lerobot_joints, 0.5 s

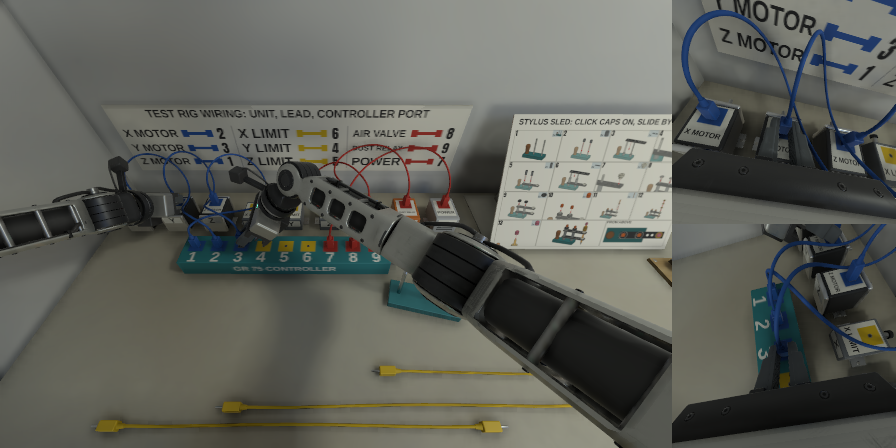R joints 54 -12 -59 47 69 -59 -50, 490 199 76, 1 66 -75, 100 0 1, 13. L joints 67 59 -99 77 19 -18 76, 610 399 75, 81 0 -59, 0 -100 0, 14. Torso joints 439. Base. Head 0 48. Camera 117 -1 530, 67 0 -74, 0 -100 0
{"right_j1.pos": 54.1, "right_j2.pos": -11.9, "right_j3.pos": -58.9, "right_j4.pos": 46.5, "right_j5.pos": 68.9, "right_j6.pos": -59.5, "right_j7.pos": -49.8, "right_grip.pos": 12, "left_j1.pos": 67.2, "left_j2.pos": 59.4, "left_j3.pos": -99.0, "left_j4.pos": 77.4, "left_j5.pos": 19.2, "left_j6.pos": -18.0, "left_j7.pos": 76.3, "left_grip.pos": 13, "t1.pos": 438.9, "forward.pos": 0.0, "left.pos": 0.0, "turn_left.pos": 0.0, "pan.pos": -0.1, "tilt.pos": 48.1}

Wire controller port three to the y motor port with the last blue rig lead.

{"right_j1.pos": 55.0, "right_j2.pos": -14.2, "right_j3.pos": -58.6, "right_j4.pos": 42.2, "right_j5.pos": 69.5, "right_j6.pos": -59.2, "right_j7.pos": -51.6, "right_grip.pos": 0, "left_j1.pos": 66.9, "left_j2.pos": 58.8, "left_j3.pos": -98.8, "left_j4.pos": 76.3, "left_j5.pos": 19.0, "left_j6.pos": -17.6, "left_j7.pos": 76.5, "left_grip.pos": 0, "t1.pos": 438.4, "forward.pos": -0.1, "left.pos": 0.1, "turn_left.pos": 0.0, "pan.pos": -0.1, "tilt.pos": 48.1}
